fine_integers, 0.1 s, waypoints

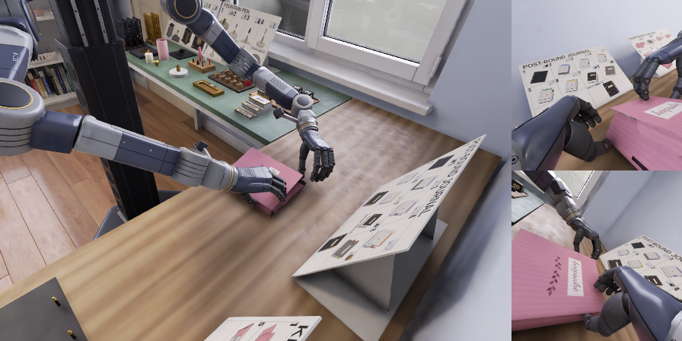R 556 108 791, 16 33 -93, 42 83 36, 52, tips 17 16 124, 21 83 125, 4 83 126, -12 83 121, -28 85 109. L 578 273 784, 34 -49 -80, -84 22 -49, 33, tips 21 -22 125, 21 -70 125, 4 -70 125, -12 -71 122, -28 -73 109. Base. Camera 899 -299 1324, -52 56 -64, 70 71 5
55581,10765,79061,6939,29330,5559,5177,1672,1647,12400,2097,8329,12484,411,8317,12563,-1245,8345,12130,-2760,8541,10927,57759,27271,78413,16924,-24521,9956,3276,2057,-2219,12495,2099,-7011,12533,375,-6977,12540,-1234,-7067,12168,-2771,-7256,10873,0,0,0

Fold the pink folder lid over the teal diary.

55586,10752,78970,6956,29337,5541,5253,1623,1486,12458,2109,8306,12560,418,8247,12583,-1242,8362,12131,-2750,8541,10927,57673,27178,77686,16918,-24527,9962,3174,1592,-2341,12403,2065,-7030,12478,376,-6993,12546,-1235,-7063,12171,-2761,-7243,10958,7,19,12
